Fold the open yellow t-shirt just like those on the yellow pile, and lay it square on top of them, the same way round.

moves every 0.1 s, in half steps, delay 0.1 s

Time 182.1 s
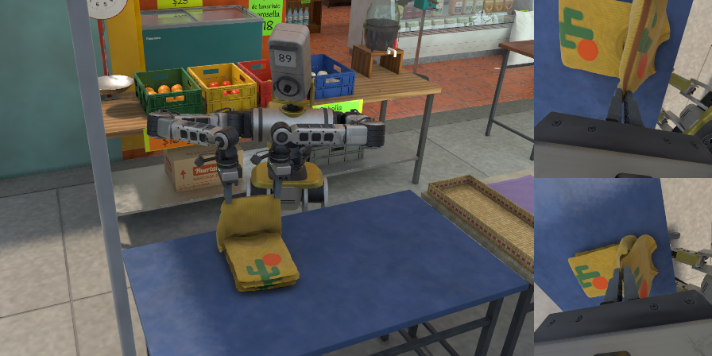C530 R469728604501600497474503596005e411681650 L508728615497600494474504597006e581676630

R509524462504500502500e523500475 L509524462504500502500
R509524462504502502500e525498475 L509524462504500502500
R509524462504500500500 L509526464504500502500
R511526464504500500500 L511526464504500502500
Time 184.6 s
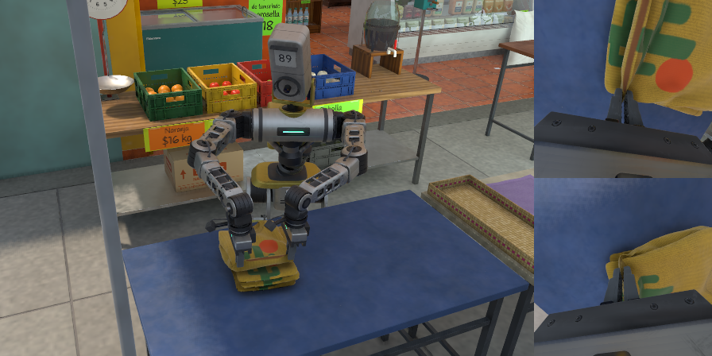C530 R480756564498600506474493596005e448694624 L519756575494600505474494596006e570698627

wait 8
R500500498 L502500496
R502502494 L502502494
R504504490 L502504490
R504504488 L504504488
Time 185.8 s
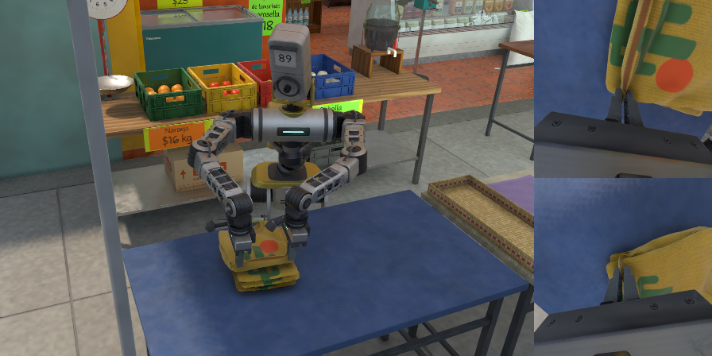C530 R480756563498600507474493596005e449695624 L519756574493600505474494596006e568698627

R504506486498500500500 L506506486
R504508484 L506508484498498500500
R503510482496500498500 L503510482496498498500
R505510482494500498500 L505510482494500498500
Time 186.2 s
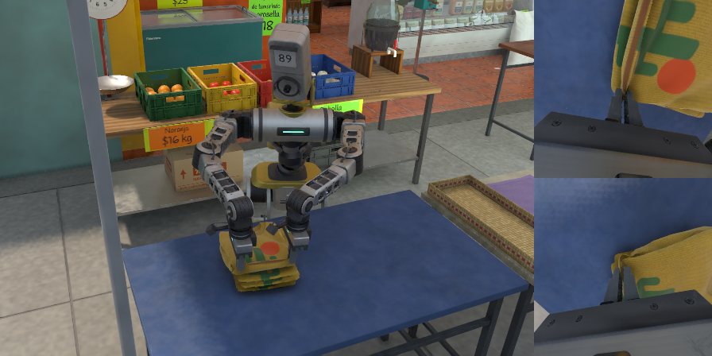C530 R481758561498600506474494596005e452696623 L520758571493600504474494596006e566699627

R504512484492502498500 L504510484494500498500
R504512488 L504510486494500498500
R502510490496500498500 L502510490
R502508492 L502508492496500500500
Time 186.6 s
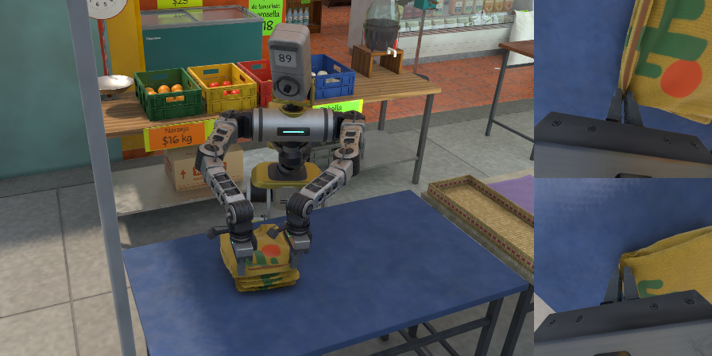C530 R482759558500600502475498597005e454697623 L521760568495600500474498596006e564700628

hold
R502506498498500500500
R500504498
hold
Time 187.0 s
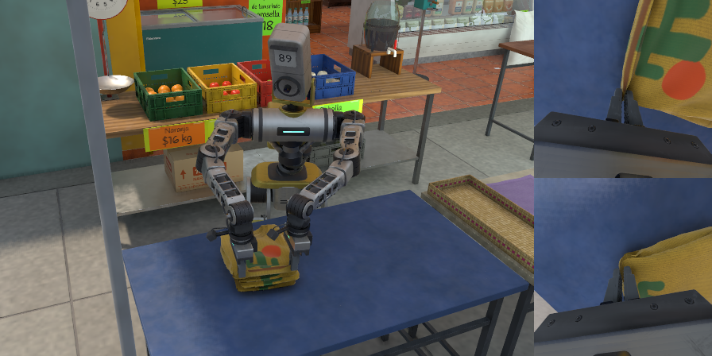C530 R482760557500600500474500597005e454698622 L521760567495600499474500596006e564700628

hold
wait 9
R500504498500500500510 L500502498500500500506
R500506496498500500507 L500504496498500498500
R500506494496500500515 L500504496496500498508
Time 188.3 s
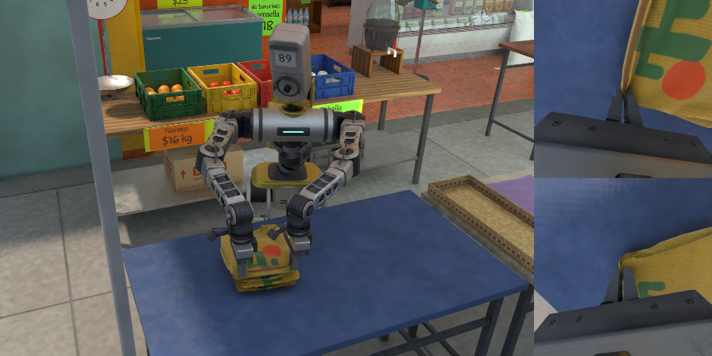C530 R482760557500600500474500597004e454698622 L521761567495600499474500596012e564701628

R500504490492500498500 L502502494494500498500
R502504488490500498524 L504500490492500498508
R504504488490500498500 L504502486492500496500
R504502490492500498506 L504500488492500496506
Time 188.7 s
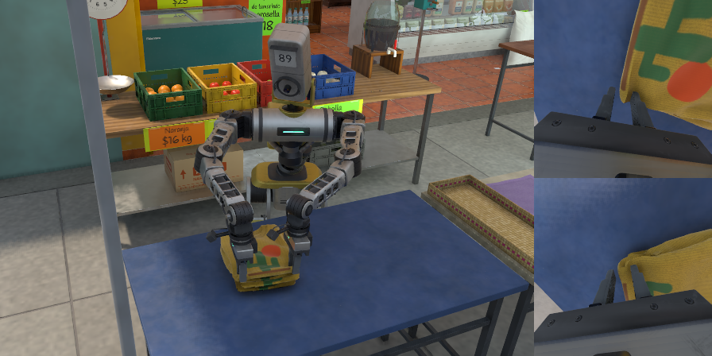C530 R483761555501600495474505596029e452698623 L522761565496600494474505596028e565700627

R502500488492500496500 L502498488490500498500
R502498490490500496500 L502496490490500498500
R502488492492500498500 L502488494492500498500
R500478496494500500503 L500476496494500498504
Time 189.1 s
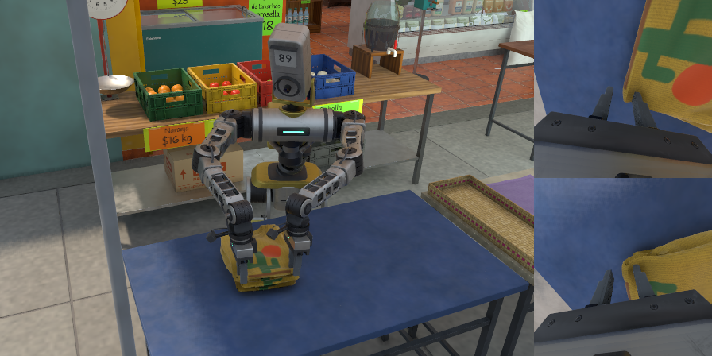C530 R483760553503599489474511596034e450698623 L522760563498599488474511596034e567699627

R500462500494500498500e484470504 L502460500496500498500
R498448506494500498505e476462509 L500448506496500498504
R496434514496500498500 L496436516496500500500
R495428522496500498503 L493430522496500500504
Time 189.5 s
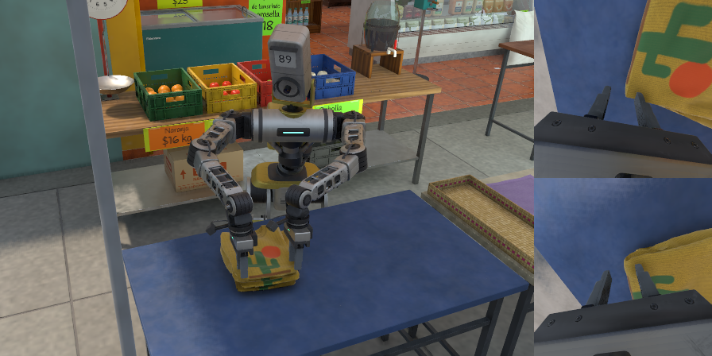C530 R483753553504599485474516595042e447692624 L522753563500599484474515595042e570695627

R491430532 L491430530
R489436536 L489434538
R489448536 L491448538
R493462532 L493462530
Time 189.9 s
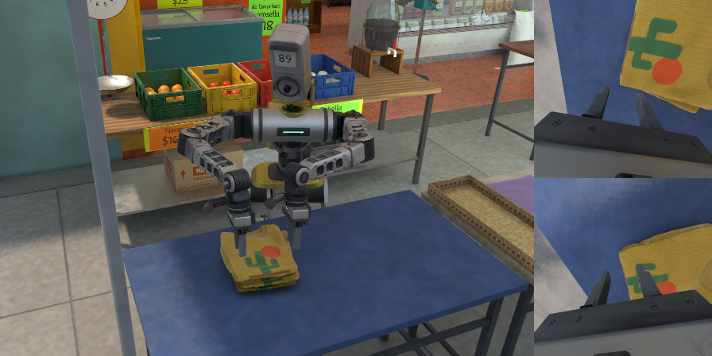C530 R481738559505598483474518595045e439685628 L520738570500598482474517595046e575686628

R495480518 L497480518
R498494506500500500503
L500502500
hold
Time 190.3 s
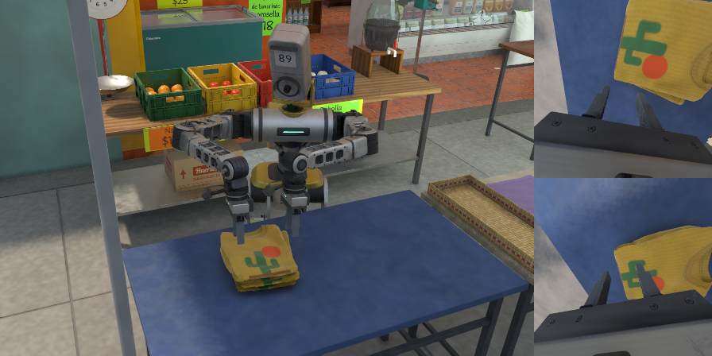C530 R480733563505598483475518595048e435682631 L520733574499598482474517595046e576682628

hold
R500500500
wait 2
R492500506502500500500 L502502512
R482502517504500498503 L505504524502502502500
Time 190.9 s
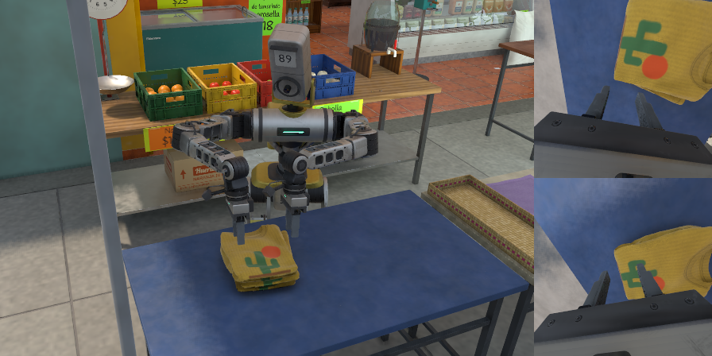C530 R480733563505598483475518595048e435682631 L519733574499598482474517595046e576682628

R473506525506500496500 L509506538504502504500
R467512533508498496500 L512510552504500506500
R459520539512498494500e457506525 L516520562506500508500e558498506
R455526543512498492503 L516526568506500508500
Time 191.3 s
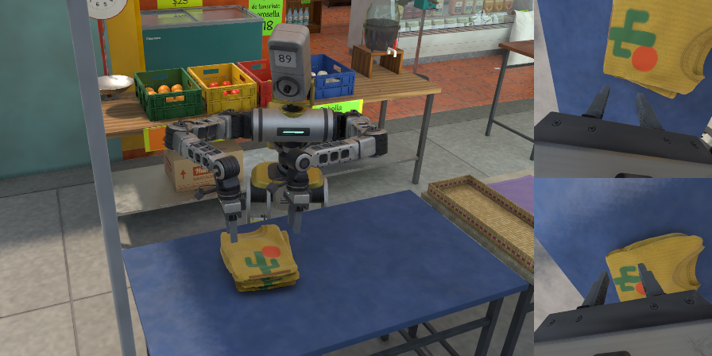C530 R474735569508599488474514596051e429684634 L521735583496599485474514596046e584682629

R459530541512498492500 L514532568508500508500
R463536539514498494500 L512536564508502508500
R465544535514500494500 L512544560508502510500
R467552533512500496500 L510552556508500510500
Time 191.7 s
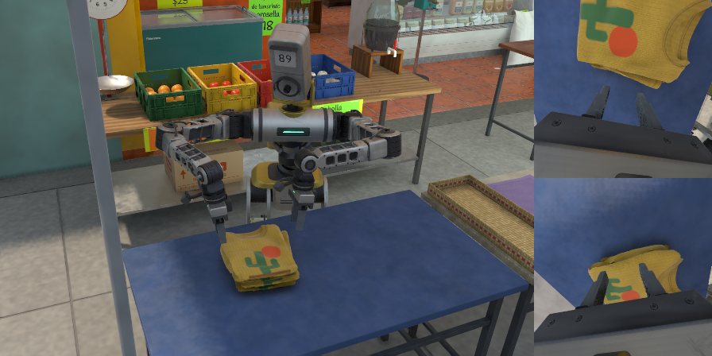C530 R465742578513599497474506596054e419687639 L524742597490599490475508596046e595684630

R475560529510500496500 L505560548508500508500
R485564522510500496500 L503564536508500508500
R492562514e494520504 L501562522
R496554506e500514498 L500554510
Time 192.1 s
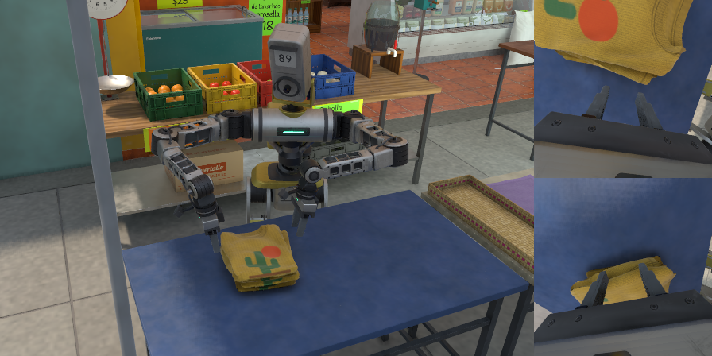C530 R460755583516599505474500597054e415693643 L525755607484599495474500597046e602691631

R500540502 L498540502
R502530500 L498530500
R506520502 L494520498
R510510502 L488510496
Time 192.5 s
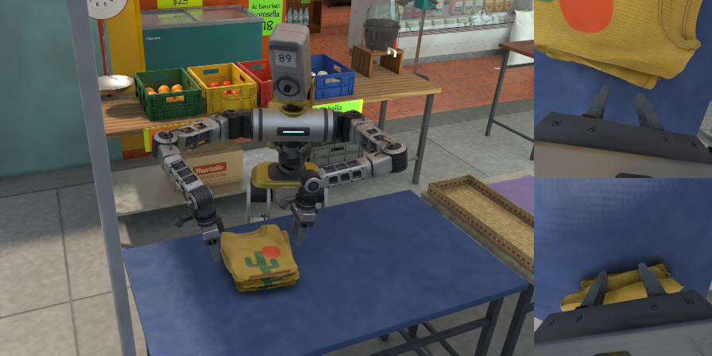C530 R460763584516599505474500597054e415696642 L525763607484599495474500597046e602696631

R512504504 L484504496
R514500504 L482502497
R514498504 L484500494
R516498504 L484498494
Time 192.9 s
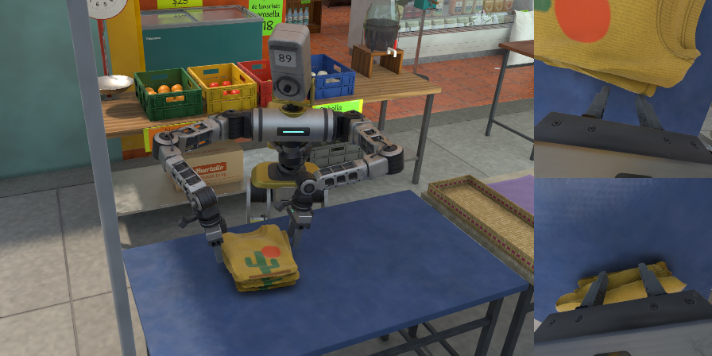C530 R463764585516599505474500597054e416696641 L521764606484599495474500597046e598697629

R514500504 L484498496
R514500504 L484500496
R512500504 L486500496
R510500502 L488500496
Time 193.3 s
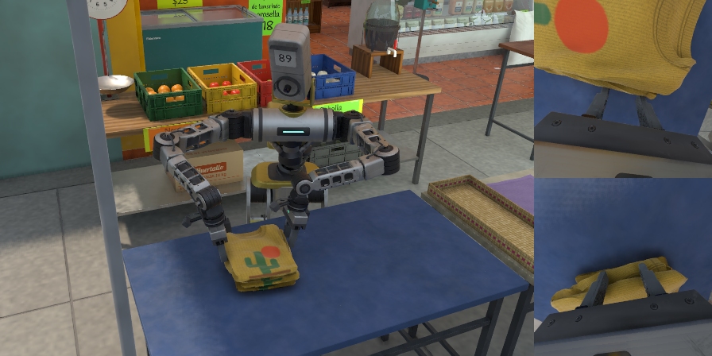C530 R466764586516599505474500597054e416696641 L518764606484599495474500597046e596697629

L492500496500500502497
L490500496498500502509
hold
R504504502
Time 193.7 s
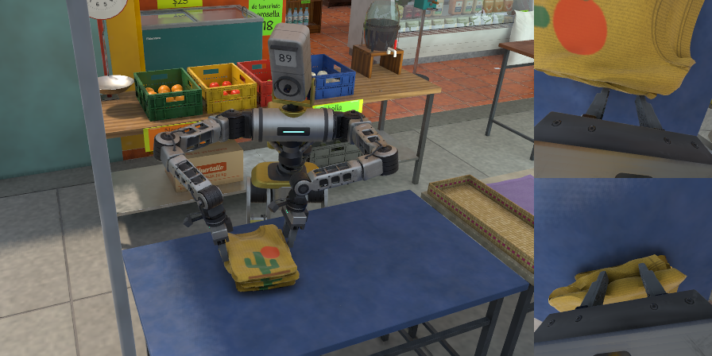C530 R467763586516599505474500596054e417696641 L517764605484599496475500597046e594697628

R502504502
hold
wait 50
R504504502502500492500 L496500498500498504500
R508502502504500486500 L498500498
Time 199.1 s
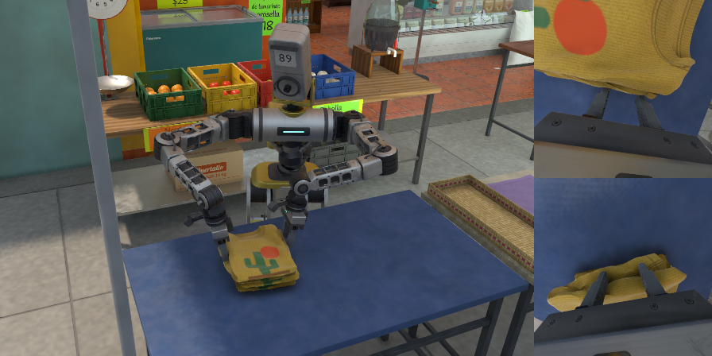C530 R467763586516599505474500597054e417696641 L517764605484599496475500597046e594697628

R510502502504502484500
R512502504505502482500
R512504504505500480500
R510504504505500482500 L500500500
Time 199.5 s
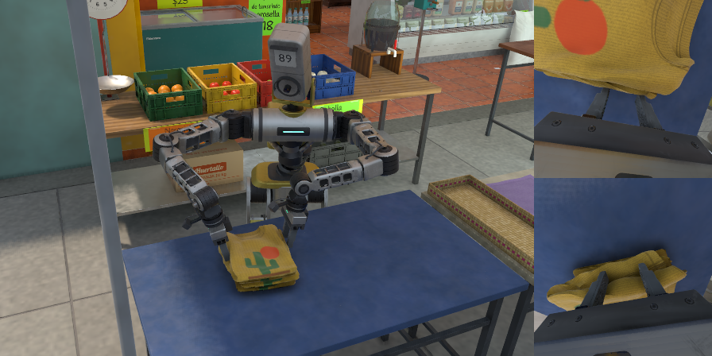C530 R469763586527596507474500597054e415698642 L517764605483598496474500597046e595698628

R508500504504500486500 L502500500
R504496502502500492500 L506498500
R494490498 L514494504
R484480496 L520488505
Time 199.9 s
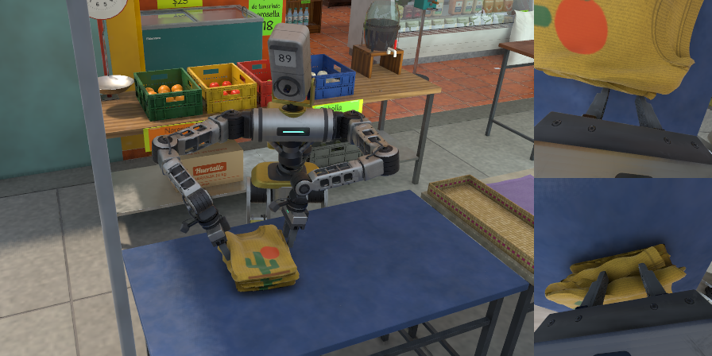C530 R470762586536593510474499596054e414700643 L518763606483598495474500597046e596697629

R474466493498502502500e492480508 L522474505e512494504
R470456493498502506500e494472506 L520458501e520472507
R478442493496500514500 L512440498500500498500e510460506
R490430492495500520500 L504424492502500494500
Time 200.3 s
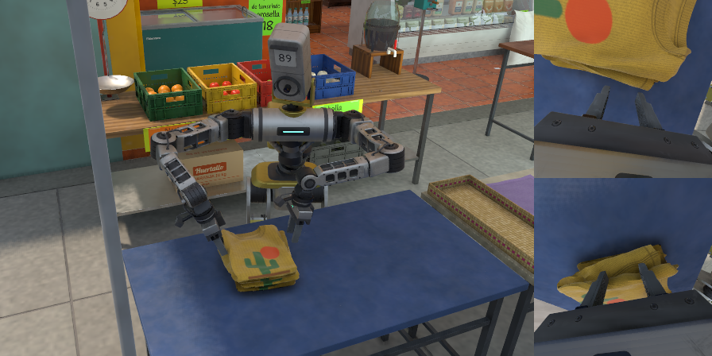C530 R465756585534594509474500597054e413696644 L522758606483598495474500597046e600694630

R506424494493500524500 L491414482504500490500
R518424497493500526500 L483414474504500490500
R528430499495500526500 L477422473502500490500
R532438497495500524500 L475434475502500492500
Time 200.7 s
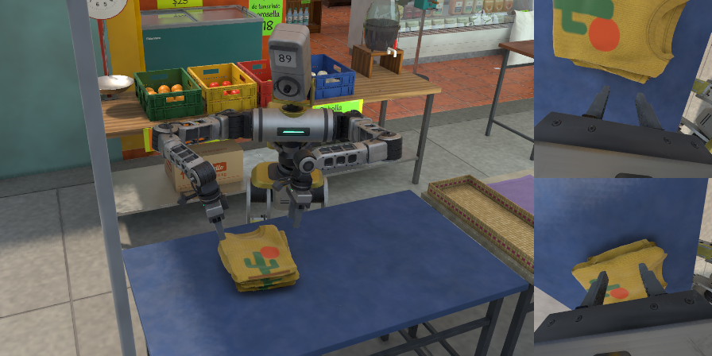C530 R466740584518598504474500597054e416688642 L521741603488599497474500597046e595685630

R526454497497500518500 L479450481502500492500
R518468499498500512500e524472489 L486466486
R508484500 L494484492
hold
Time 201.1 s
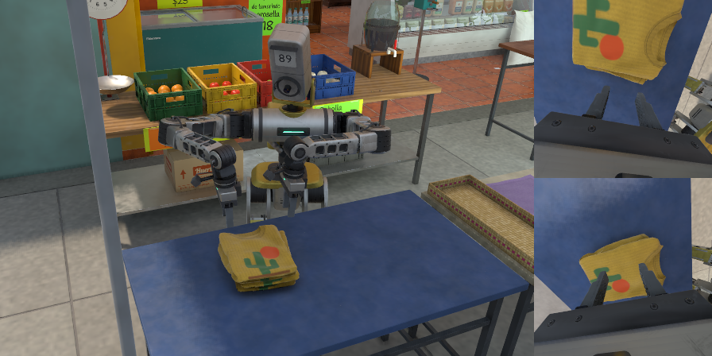C530 R471729584504600501475500597054e423680638 L517729598494600498474500597046e585679629

hold
hold
R492508500500500498500 L502508504
R482518501500500496500 L506518508
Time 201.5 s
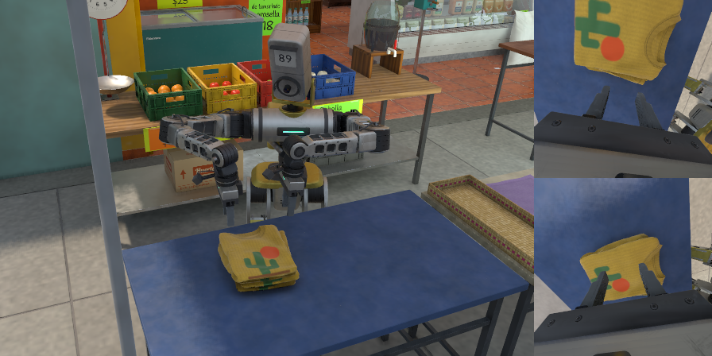C530 R471729584504600501475500597054e423680638 L517729598494600498474500597046e585679629

R472530503500498494500 L512530514500500502500
R466538503502498494497 L517540518498500504500
R462550503502500492500 L517552520498500506500
R462560503502500490500 L517560522498500508500
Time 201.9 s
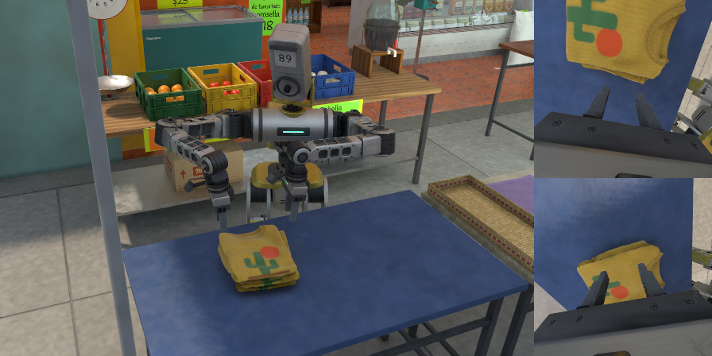C530 R465736584508600502474500596051e419684641 L519736601492600497474501597046e590682629

R464570505502500490500 L519566519498500508500
R470572505502500492500e480528515 L517568520498500508500
R480574505502500492500e486526510 L510566516498500506500
R488574502502500494500e494528502 L506564510498500506500
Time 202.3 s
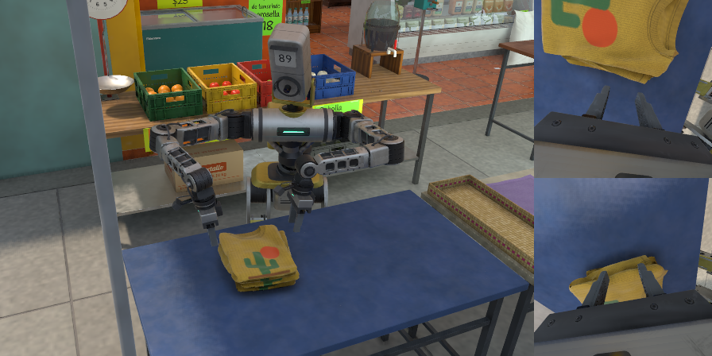C530 R458751585515599504474500596051e413691644 L523750606486599496474500597046e598689630

R494570502e498526500 L502556506
R498560500 L500546502
R500544500 L498530502
R500528500 L498520500
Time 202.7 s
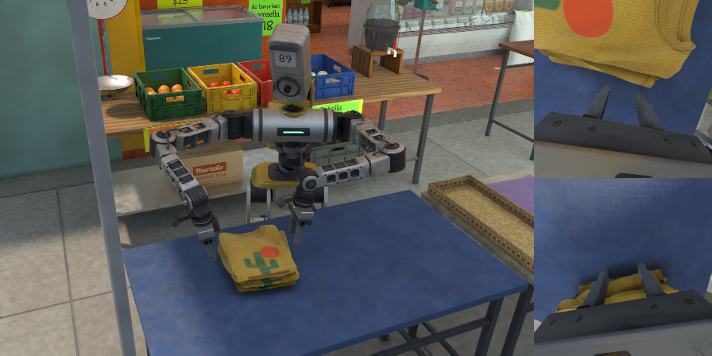C530 R457765585517598504474500597051e413697644 L523762607484599495474500597046e600696630

R508516502 L494514498
R516508504 L490508496
R522502505 L486504496
R522498507 L486500496
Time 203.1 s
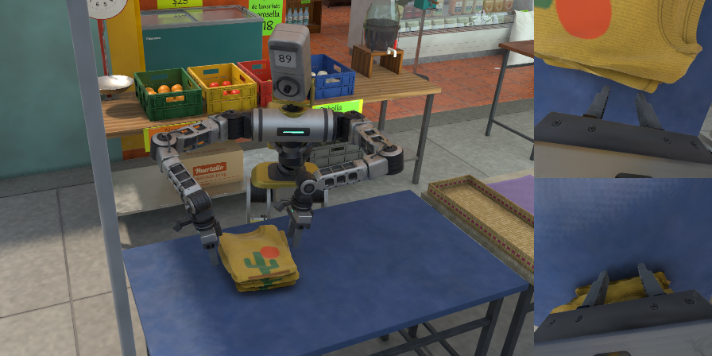C530 R459768586517599504474500596051e413698644 L522764606484599495474500596046e599697630

R522494505 L488500496
R520492503 L490498496
R516488504 L490498498
R512484504 L492498498
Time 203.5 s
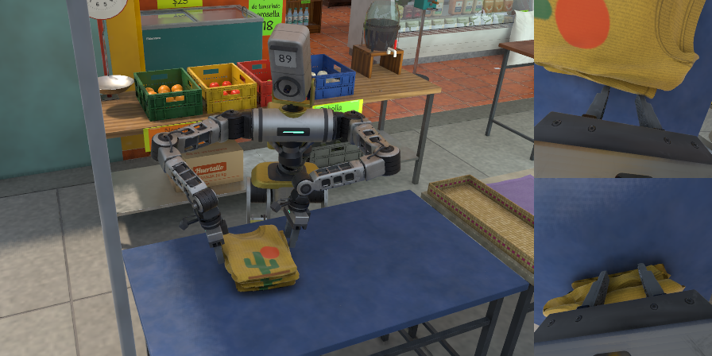C530 R463767587517599504474500596051e414698643 L519764606484599495474500597046e596698629

R512484504 L494500498
R514488504
R512492504 L498500500
R512494504500500498500
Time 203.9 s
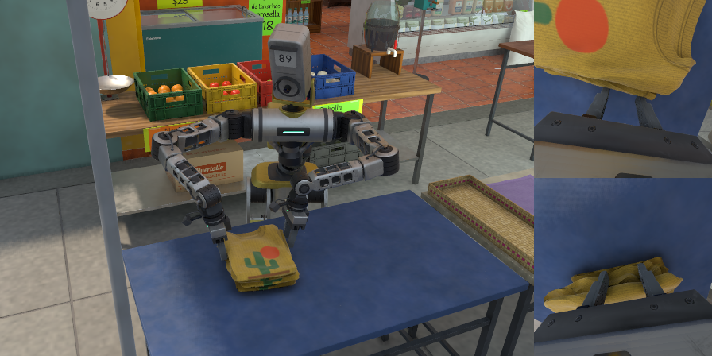C530 R466763588516599504474500596051e414696642 L518764605484599495474500597046e595698629

R512498504 L496500498
R508500502
L498500500
hold
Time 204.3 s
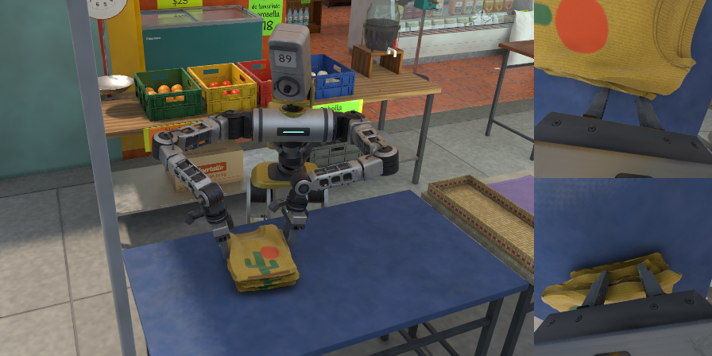C530 R468763588517598504474501596051e415696642 L518764605484599495474500597046e595698629

hold
R502502500 L504498500
R500502500502500500500 L510498502500500502500
R496502500 L516494504
R488500498 L522490505e520488505
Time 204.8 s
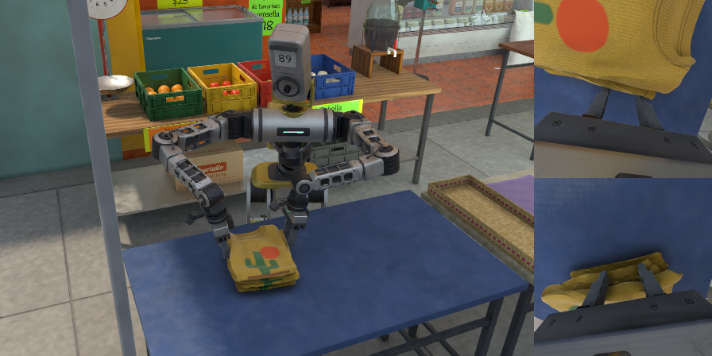C530 R468763588517598505474500596051e415696642 L519763606483598495474500597046e597698629

R478498495 L522478505e522478507
R472496493e494494506 L518466505
R472484491 L512452504502500498500
R472468491 L506438500502500496500
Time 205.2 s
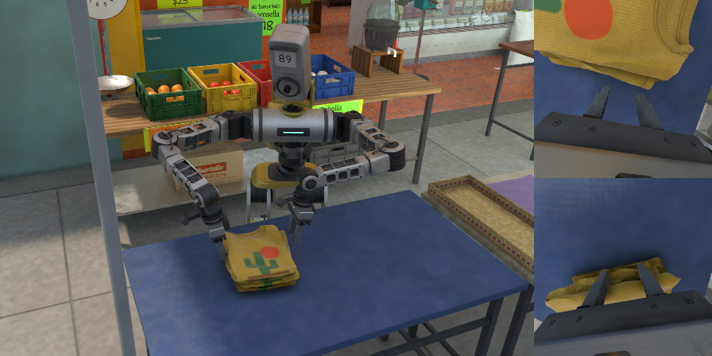C530 R463762587517598505474500596051e414695643 L523758607483598495474500597046e601692631

R478452495500500502500 L498434496502500494500
R492436496498500506500 L490432492502500492500
R508422498498500508500 L488434490502500492500
R520416499498500508500 L486436488502500494500
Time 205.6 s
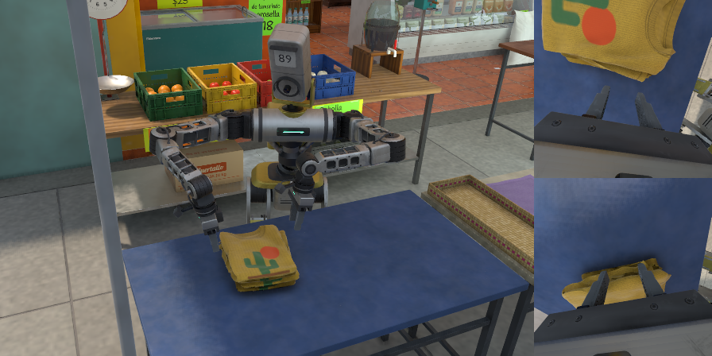C530 R460751586515599504474500597051e413691644 L522743606488599497474500597046e597685630

R532416501498500510500e522456487 L482440485502500494500
R538422505496500512500 L477448483502500492500
R536438503496500512500 L478462485502500492500
R528456501498500510500 L482474489502500494500
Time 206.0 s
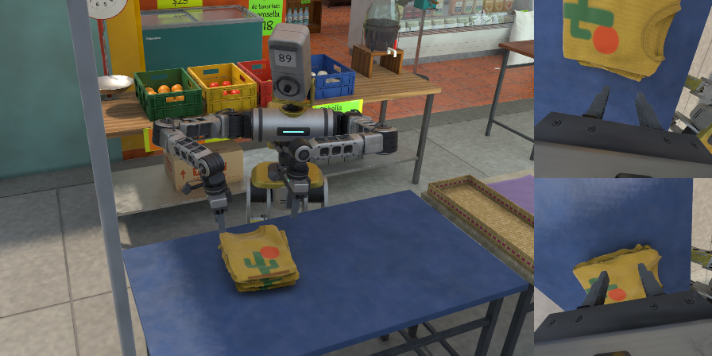C530 R467733587507600502474500597051e418682641 L518731602493600498474500597046e588679630

R518476499 L490486492
R506492500500500502500
hold
R500500500
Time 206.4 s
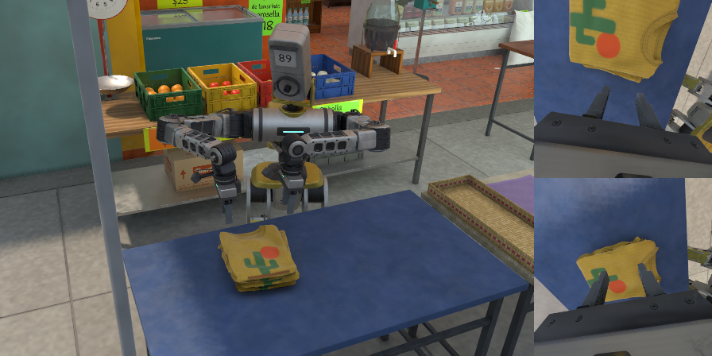C530 R470729587503600501474500597051e421680640 L517729601495600499474500597046e586678630

R500498500500500500506 L502500502500500500507
R498494506 L504496508
R494490516498500500513 L505490518500500500515
R491482526 L507482532
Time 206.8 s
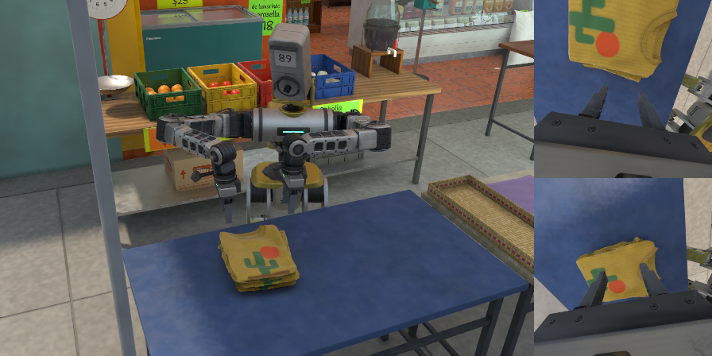C530 R469728588503600501474500597069e420680640 L517728602495600499474500597065e586678630

R487476534500500502516 L511478544500500498519
R483474545 L514474556500500496500
R480472551500500502511 L516472564500500496511
R478474553498500502500e469490539 L516474570502500496500
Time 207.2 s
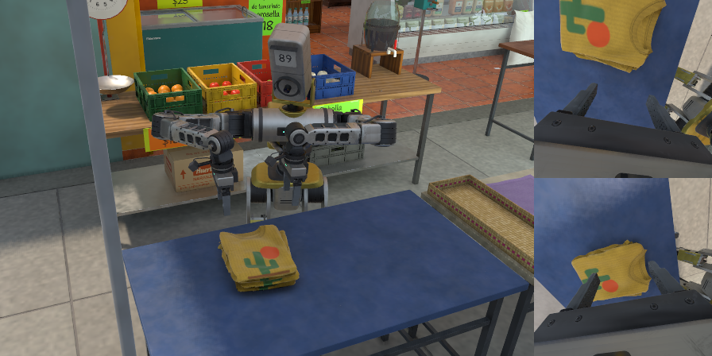C530 R466723596502600501474500597097e416679645 L519723613496600498474501597097e590674632

R478476551498500502509 L518478569502500496509
R479482545500500502500 L516484564
R483486537502500502504 L514486552502500498503
R487492526 L509490540502500498500
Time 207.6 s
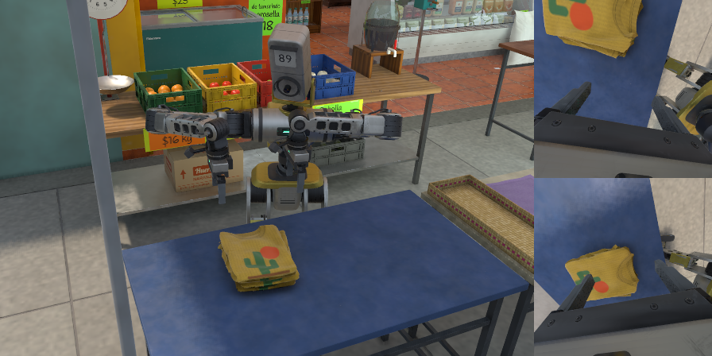C530 R462719606501600499474501597110e409678653 L523719627499600499474501597110e595670634

R491496518 L507494528
R494498510 L502498514
hold
L500500500
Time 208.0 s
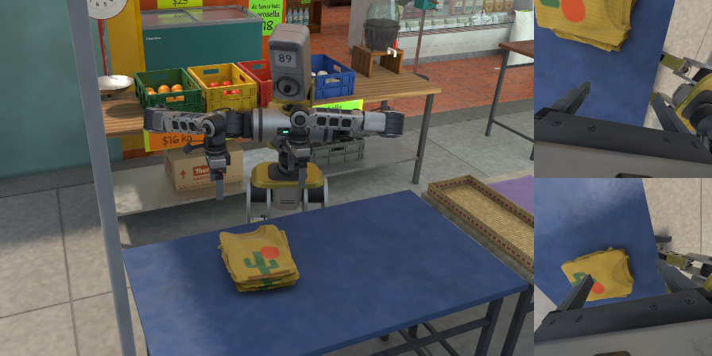C530 R460717609501600500474500597110e407679656 L524718632499600499474500597110e596669635

hold
hold
hold
hold
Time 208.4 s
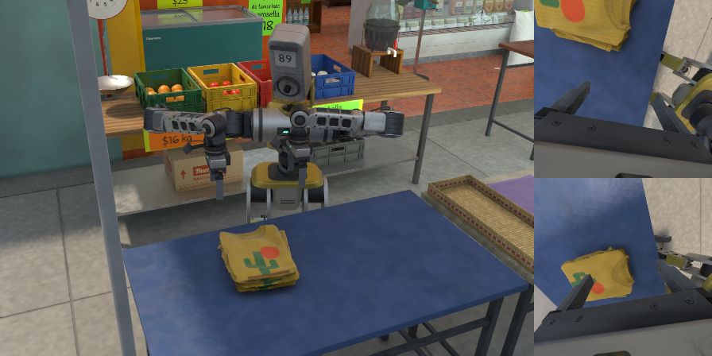C530 R460718609501600500474500597110e407679656 L524718632499600500474500597110e596669635

hold
hold
hold
hold
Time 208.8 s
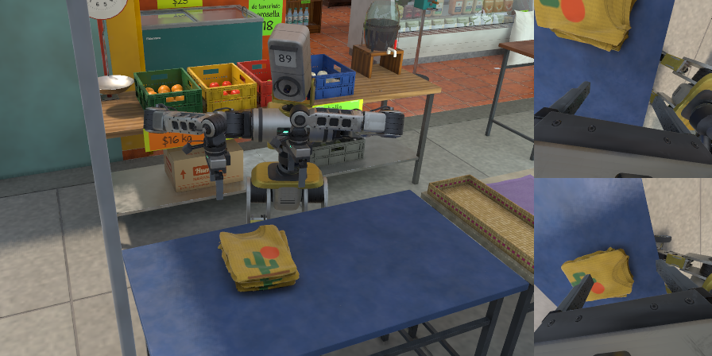C530 R460718609501600500474500597110e407679656 L524718632499600500474500597110e596669635

done
